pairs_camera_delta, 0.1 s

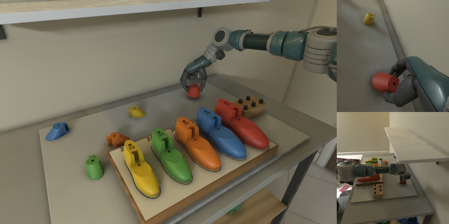R 105 -101 858, 2 84 54, -99 -7 15, 40, tips 15 17 124, 24 73 125, 6 72 125, -10 40 61, -21 39 55. Base. Camera 1226, -1 -84 -54

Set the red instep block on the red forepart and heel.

position x=+15 y=+0 z=-47 rotation rx=+0.0 ry=-3.3 rz=-3.3 grip=-15 thumb thumb_x=+1 thumb_y=+23 thumb_z=-5 index index_x=-1 index_y=-12 index_z=-3 middle middle_x=+0 middle_y=-12 middle_z=-4 ring ring_x=+0 ring_y=+0 ring_z=-3 little little_x=+0 little_y=+0 little_z=-1 | base forward=+0 left=+0 turn_left=+0.0
